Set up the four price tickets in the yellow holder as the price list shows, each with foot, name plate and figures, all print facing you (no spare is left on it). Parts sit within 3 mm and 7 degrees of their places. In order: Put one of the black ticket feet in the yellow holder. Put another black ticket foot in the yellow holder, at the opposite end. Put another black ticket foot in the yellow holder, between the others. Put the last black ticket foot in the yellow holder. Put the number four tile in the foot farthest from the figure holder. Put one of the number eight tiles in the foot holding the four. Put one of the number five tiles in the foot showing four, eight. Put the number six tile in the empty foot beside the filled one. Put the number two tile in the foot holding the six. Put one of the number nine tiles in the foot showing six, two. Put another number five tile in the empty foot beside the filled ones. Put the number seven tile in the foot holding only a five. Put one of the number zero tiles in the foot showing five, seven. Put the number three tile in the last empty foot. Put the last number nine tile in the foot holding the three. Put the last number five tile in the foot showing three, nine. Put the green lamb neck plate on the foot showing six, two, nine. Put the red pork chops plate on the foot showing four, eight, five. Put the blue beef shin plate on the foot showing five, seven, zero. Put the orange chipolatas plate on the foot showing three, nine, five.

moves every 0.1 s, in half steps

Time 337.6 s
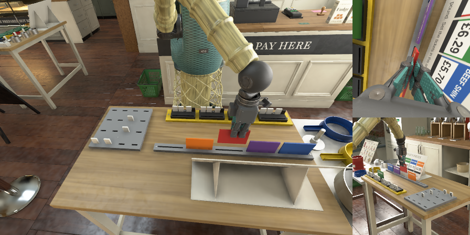C543 R551612356500600499489499401004e490499441

R548406531498500501500e520448542
R574424551496500502500e540450547
R593448564495500503500e558456546
R600468570495500503500e566466544
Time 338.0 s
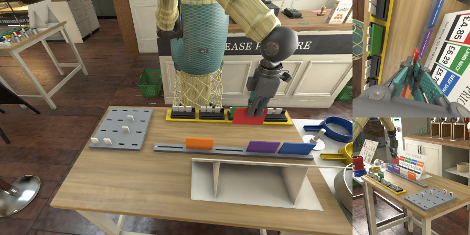C543 R567598367499600496489496401004e498488451

R604486570495500503500e571474542
R605498571495500503500e574482538
R605508571
R602520573496500500500
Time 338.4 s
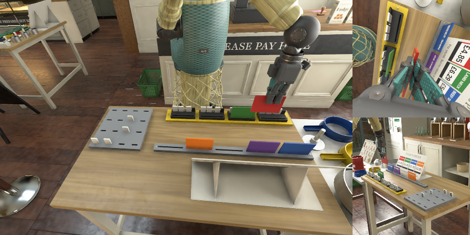C543 R590598383497600493489492401004e514484459

R598536571494500501500e563508517
R593548566495500503500e534532482
R577562552e520544465
R556570538497500499500e515548460
